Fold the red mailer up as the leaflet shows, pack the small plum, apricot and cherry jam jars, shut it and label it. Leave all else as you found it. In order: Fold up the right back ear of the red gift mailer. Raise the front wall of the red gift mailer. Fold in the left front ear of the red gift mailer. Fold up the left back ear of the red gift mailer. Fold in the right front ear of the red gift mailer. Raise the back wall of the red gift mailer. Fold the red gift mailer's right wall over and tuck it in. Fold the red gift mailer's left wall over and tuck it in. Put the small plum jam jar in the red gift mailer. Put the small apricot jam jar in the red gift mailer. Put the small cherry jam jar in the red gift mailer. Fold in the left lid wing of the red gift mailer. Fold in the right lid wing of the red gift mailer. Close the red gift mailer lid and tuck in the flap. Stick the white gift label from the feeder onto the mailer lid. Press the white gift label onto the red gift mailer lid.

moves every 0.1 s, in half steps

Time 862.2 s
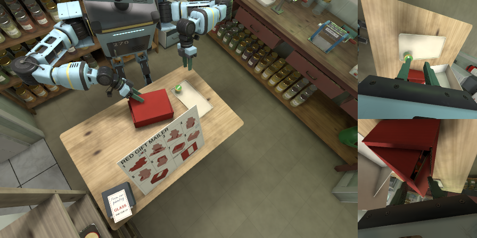C566 R467709366572568488471545584052e350667370 L529694410517593467552463423034e575651482

R495518513525500509500e508494499 L510490513495450524500e502496525
R496518512531500513504 L508492510495462519500e501502519
R496518510534500514500 L507494506498478510500
R498518510535500511500 L503498501
R499516507530500509500 L499500498500500500500
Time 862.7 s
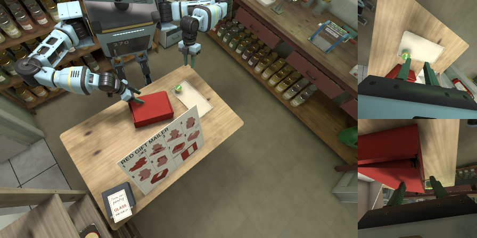C566 R465715370565576511468514594063e353668369 L531692412513594468577470443034e576651486

R498514505523500508500
R500514504513500505500
R501516502
hold
R500504500
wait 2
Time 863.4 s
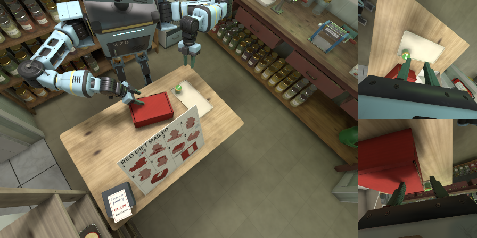C566 R465717370562576517467506594062e355670368 L531692412513594468576470443034e576651486

R497474499
R489446494496496502486
R460442476486480502500
R428456456476464504482e457482516
R410468444471456503500e448490520
